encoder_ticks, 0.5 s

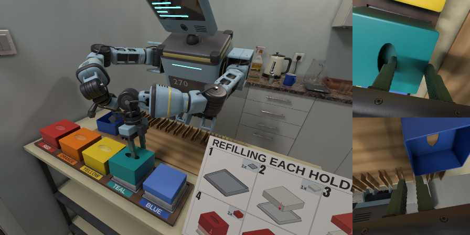R joints 122 32 -110 82 -58 104 39, 454 -225 933, -61 -8 -79, 13 -99 -1, 16. L joints 105 0 -79 57 67 -100 -34, 595 17 897, 6 18 -98, -100 -1 -6, 47. Torso joints 417. Base. Camera 988 368 1339, -78 -39 -49, -47 88 5
3440,2416,797,2975,1391,3236,2493,16,3242,2043,1144,2700,2806,915,1662,47,417,0,0,2048

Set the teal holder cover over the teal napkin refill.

3439,2415,797,2973,1391,3236,2493,16,3231,2049,1156,2668,2815,935,1628,41,417,0,0,2048
